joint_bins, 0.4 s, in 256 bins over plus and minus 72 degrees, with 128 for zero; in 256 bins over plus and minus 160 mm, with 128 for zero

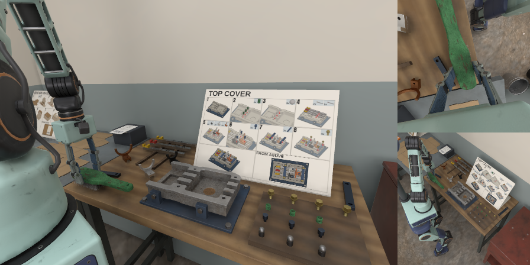R joints -62 31 0 122 0 27 -44, 222 354 37, 0 -1 -100, -97 -26 1, 51. Torso joints 383. Base. Camera 53 -311 360, 68 64 -34, 67 -74 -6

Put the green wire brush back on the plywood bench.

128 130 128 128 128 126 128 71 128 128 128 128
